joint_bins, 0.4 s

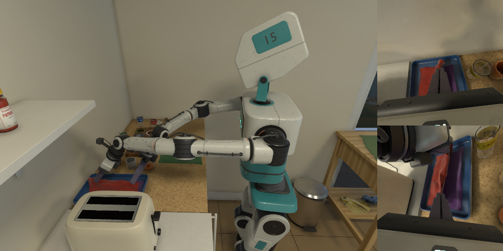R joints 82 -4 -91 55 78 -41 64, 630 188 56, 41 56 -72, 10 -81 -57, 2. L joints 91 7 -115 27 -88 47 -144, 804 208 64, 61 8 -79, 13 -99 0, 2. Torso joints 395. Base. Camera 223 890 729, 17 -88 -45, -98 -17 -3

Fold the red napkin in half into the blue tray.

122 134 127 131 126 132 124 0 117 113 131 105 130 125 121 0 128 128 128 128
